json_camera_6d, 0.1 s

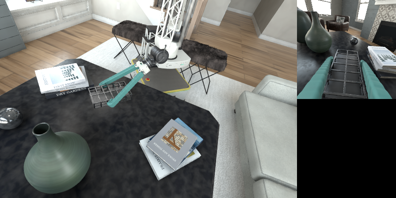R -263 -30 942, -80 59 6, -46 -68 57, 151. Camera 1286, 16 -70 -70
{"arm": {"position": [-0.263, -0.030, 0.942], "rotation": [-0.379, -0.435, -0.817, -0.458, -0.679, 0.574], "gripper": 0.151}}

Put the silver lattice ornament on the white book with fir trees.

{"arm": {"position": [-0.311, -0.055, 0.954], "rotation": [-0.380, -0.443, -0.812, -0.434, -0.690, 0.579], "gripper": 0.142}}
